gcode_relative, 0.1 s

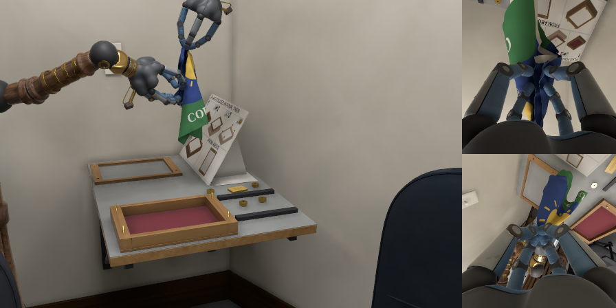R 592 -405 499, 2 47 -88, -95 -27 -17, 1, tips 0 -11 179, 10 -2 178, 0 10 180, -11 2 179. L 558 -369 342, 74 -48 -47, 11 77 -62, 38, tips 0 29 179, 28 0 178, 0 -29 178, -29 0 179. Base. Camera -886 -980 587, 92 26 -29, 28 -96 1

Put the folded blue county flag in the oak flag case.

T1 G91 G1 X0.0 Y0.0 Z0.0 A0.0 B0.0 C0.0 S0.0
T2 G91 G1 X0.2 Y-0.5 Z-1.1 A-0.2 B-0.4 C1.9 S58.8
T2 M100 (thumb) 0.0 1.4 0.0
T2 M100 (index) 1.4 0.0 0.0
T2 M100 (middle) 0.0 -1.4 0.0
T2 M100 (ring) -1.2 0.0 0.0
